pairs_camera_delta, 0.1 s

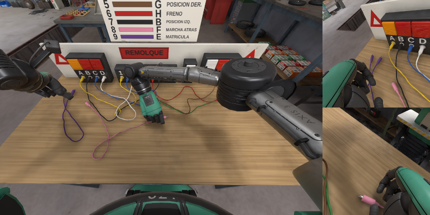R -2 42 514, 25 54 81, 30 75 -59, 13, tips 17 27 106, 17 67 108, 6 43 74, -10 40 66, -21 39 60. L -351 -50 436, 16 45 88, 77 50 -39, 13, tips 17 -27 107, 17 -66 108, 6 -43 74, -9 -40 66, -22 -39 59. Base. Head 0 46. Camera 451, 0 -61 -79

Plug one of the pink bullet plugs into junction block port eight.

R: position x=+4 y=+10 z=+17 rotation rx=+0.3 ry=-0.9 rz=-1.0 thumb thumb_x=+0 thumb_y=+0 thumb_z=+0 index index_x=+0 index_y=+0 index_z=+0 middle middle_x=+0 middle_y=+0 middle_z=+0 ring ring_x=+0 ring_y=+0 ring_z=+0 little little_x=+1 little_y=+0 little_z=-1 | L: position x=+0 y=+0 z=+0 thumb thumb_x=+0 thumb_y=+0 thumb_z=+0 index index_x=+0 index_y=+0 index_z=+0 middle middle_x=+0 middle_y=+0 middle_z=+0 ring ring_x=+0 ring_y=+0 ring_z=+0 little little_x=+0 little_y=+0 little_z=+0 | base forward=+0 left=+0 turn_left=+0.0
